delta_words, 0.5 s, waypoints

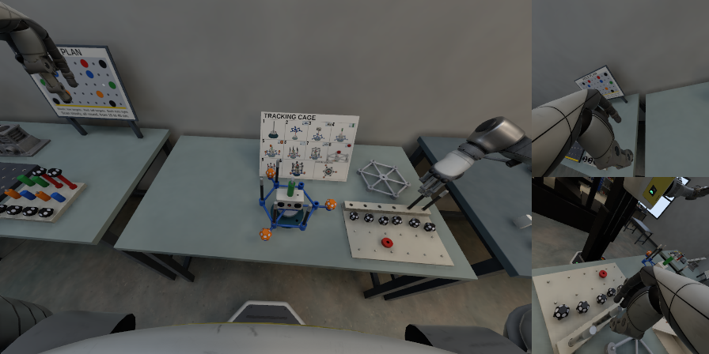R 589 543 392, -1 100 0, -91 -1 -42, 26, tips 15 29 134, 26 72 135, 7 72 135, -11 43 72. L -403 173 384, 0 100 0, 47 0 -89, 35, tips 13 -16 134, 16 -87 136, 7 -47 80, -11 -43 71. Base. Camera 1485, 0 77 64, 100 0 0

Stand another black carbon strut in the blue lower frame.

R down 3 tipaway 0 close 5t500503500i500497500m500497499r500500499 L right 0 tipaway 0 open 1t500500500i500500500m500500500r500500500 B500500500
